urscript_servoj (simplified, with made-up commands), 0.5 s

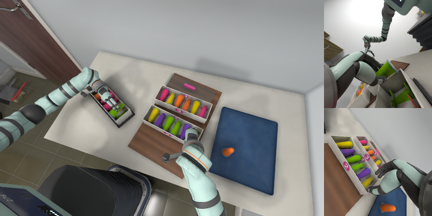R joints 25 66 -10 124 83 -92 59, 466 -302 172, 0 0 -100, 98 20 0, 38, tips 13 14 105, 18 65 106, 3 65 105. L joints 49 31 -29 67 153 -104 -51, 481 76 110, -23 -59 -78, 21 75 -63, 22, tips 13 -22 104, 17 -56 105, 3 -56 105. Torso joints 238. Base. Camera 317 -292 760, 36 22 -91, 43 -90 -5
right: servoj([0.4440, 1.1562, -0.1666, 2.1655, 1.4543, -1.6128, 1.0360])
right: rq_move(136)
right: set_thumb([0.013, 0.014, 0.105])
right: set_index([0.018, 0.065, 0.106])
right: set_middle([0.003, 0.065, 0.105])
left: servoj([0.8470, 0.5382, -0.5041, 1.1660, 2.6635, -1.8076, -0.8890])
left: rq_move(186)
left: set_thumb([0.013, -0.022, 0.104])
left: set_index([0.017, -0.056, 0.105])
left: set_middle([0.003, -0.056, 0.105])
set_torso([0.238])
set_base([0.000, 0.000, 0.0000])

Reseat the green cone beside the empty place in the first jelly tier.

right: servoj([0.4460, 1.1563, -0.1686, 2.1651, 1.4558, -1.6147, 1.0380])
right: rq_move(135)
right: set_thumb([0.013, 0.015, 0.105])
right: set_middle([0.003, 0.064, 0.105])
left: servoj([0.8659, 0.5072, -0.5285, 1.0693, 2.6862, -1.8661, -0.9032])
left: rq_move(233)
left: set_thumb([0.014, -0.033, 0.101])
left: set_index([0.017, -0.048, 0.103])
left: set_middle([0.003, -0.052, 0.103])
set_base([0.000, 0.000, -0.0002])
